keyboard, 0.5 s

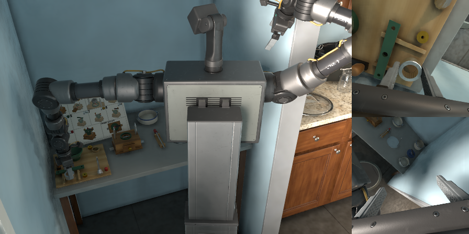R 354 487 1301, -17 83 53, 27 -48 84, 110. L -555 1150 1270, 0 100 0, 49 0 -87, 47. Base. Camera 1201, -2 55 84, 100 3 0

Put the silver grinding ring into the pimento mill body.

L> d25 r116 w28 x10
